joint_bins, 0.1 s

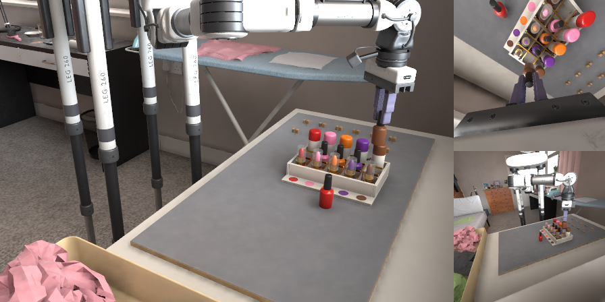R joints 21 103 -93 88 103 -87 -2, 757 223 192, 0 1 -100, -93 37 1, 15. Torso joints 629. Base. Camera 1224 -638 540, -69 59 -43, 65 76 0

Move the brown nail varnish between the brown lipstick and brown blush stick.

128 127 127 128 127 129 128 24 128 128 128 128
